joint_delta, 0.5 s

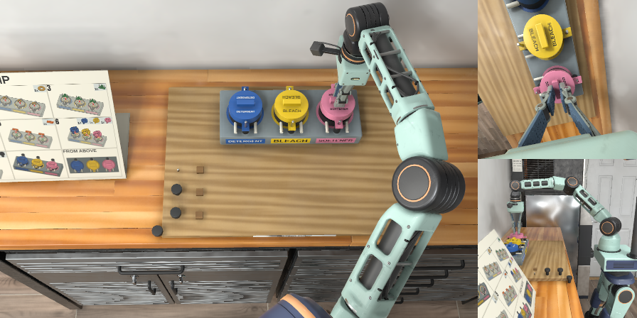R joints 37 46 57 66 -37 85 -76, 611 -77 139, 0 0 -100, 100 0 0, 13. Torso joints 440. Base. Camera -56 188 1239, 42 -1 -91, -1 -100 1

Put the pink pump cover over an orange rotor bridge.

R501503497511498486504493
